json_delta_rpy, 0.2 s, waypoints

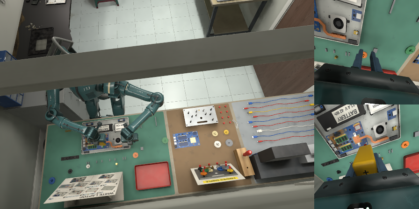R 417 183 186, 3 0 -100, -17 99 0, 42. L 369 385 133, 0 1 -100, -28 96 1, 22. Base. Camera 650 662 1529, -39 -10 -92, -16 99 -3

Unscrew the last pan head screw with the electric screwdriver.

{"right": {"position": {"x": 0.3, "y": -0.1, "z": -8.4}, "rotation": {"roll": -0.2, "pitch": 0.4, "yaw": 0.0}, "grip": 0.29}, "left": {"position": {"x": 0.8, "y": 0.3, "z": -0.7}, "rotation": {"roll": 0.0, "pitch": 0.1, "yaw": 0.0}}, "base": {"forward": 0.0, "left": 0.1, "turn_left": 0.0}}
